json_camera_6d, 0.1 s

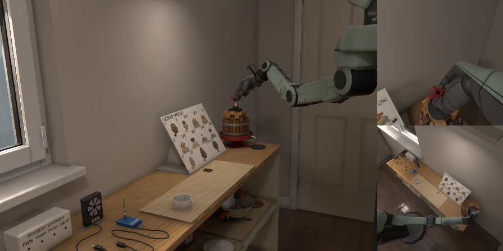R 276 -162 2128, -58 80 13, -8 -22 97, 11, tips 20 35 148, 21 77 150, 8 54 76, -14 51 67. Camera 1408, -4 -97 -22
{"arm": {"position": [0.276, -0.162, 2.128], "rotation": [-0.809, -0.555, -0.195, -0.082, -0.222, 0.972], "gripper": 0.011, "thumb": [0.020, 0.035, 0.148], "index": [0.021, 0.077, 0.150], "middle": [0.008, 0.054, 0.076], "ring": [-0.014, 0.051, 0.067]}}

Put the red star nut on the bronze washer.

{"arm": {"position": [0.276, -0.158, 2.129], "rotation": [-0.809, -0.555, -0.195, -0.082, -0.221, 0.972], "gripper": 0.000, "thumb": [0.021, 0.051, 0.144], "index": [0.023, 0.061, 0.145], "middle": [0.008, 0.053, 0.077], "ring": [-0.014, 0.051, 0.067]}}
